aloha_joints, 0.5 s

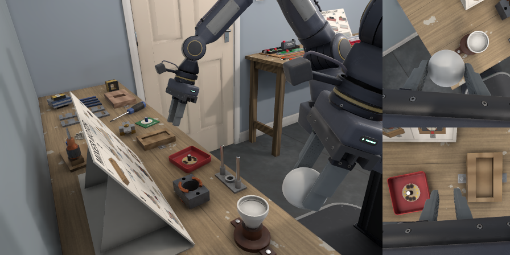R joints -11 38 -26 92 8 28 152, 590 -270 102, 39 7 -92, 17 -98 0, 24. L joints -20 29 -34 86 12 50 134, 566 250 199, 30 -17 -94, -49 -87 0, 58. Torso joints 435. Camera 821 484 449, -32 -84 -43, -92 39 -7
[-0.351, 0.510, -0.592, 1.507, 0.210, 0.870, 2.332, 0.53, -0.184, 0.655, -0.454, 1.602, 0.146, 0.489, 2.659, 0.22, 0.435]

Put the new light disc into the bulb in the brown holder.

[-0.352, 0.510, -0.592, 1.507, 0.209, 0.870, 2.333, 0.47, 0.036, 0.664, -0.478, 1.429, 0.221, 0.586, 2.583, 0.22, 0.435]
